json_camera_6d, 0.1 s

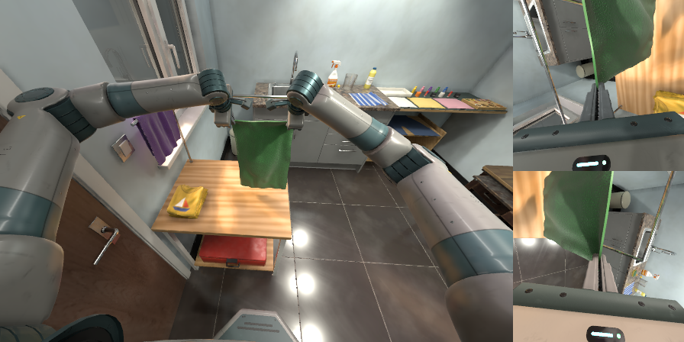R 134 -195 695, 5 4 100, 5 -100 4, 3. L -101 -207 707, 5 4 100, -5 100 -4, 3. Base. Head 4 45. Camera 1629, 0 -71 -71
{"right": {"position": [0.134, -0.195, 0.695], "rotation": [-0.998, -0.048, 0.051, 0.050, -0.998, 0.041], "gripper": 0.003}, "left": {"position": [-0.101, -0.207, 0.707], "rotation": [0.997, 0.051, -0.052, -0.053, 0.998, -0.041], "gripper": 0.003}, "base": [0.000, 0.000, 0.000], "head": [0.071, 0.786]}

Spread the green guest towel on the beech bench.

{"right": {"position": [0.135, -0.196, 0.701], "rotation": [-0.998, -0.048, 0.051, 0.050, -0.998, 0.048], "gripper": 0.000}, "left": {"position": [-0.101, -0.208, 0.713], "rotation": [0.997, 0.051, -0.052, -0.053, 0.997, -0.049], "gripper": 0.000}, "base": [0.027, 0.000, 0.002], "head": [0.071, 0.787]}
